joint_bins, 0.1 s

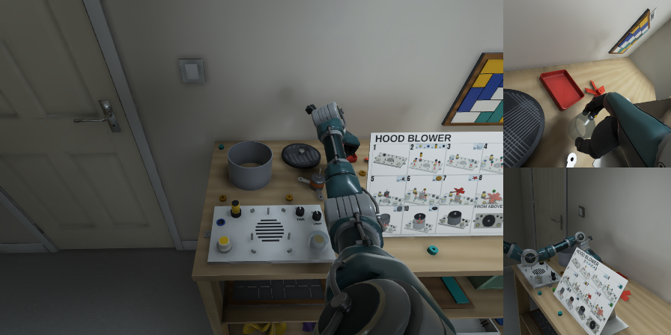R joints 30 50 29 53 -13 -86 60, 366 -782 961, 0 -4 -100, -36 -93 3, 42, tips 15 18 124, 24 76 126, 6 75 125, -10 41 58, -21 40 52. Torso joints 762. Base. Head -46 40. Camera 111 -69 1493, 53 -55 -65, -72 -69 0

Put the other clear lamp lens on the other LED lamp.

127 124 126 140 132 125 119 73 128 128 128 128 128 128 128 128 128 128 128 128 128 128 128 128 128 128 128 128 128
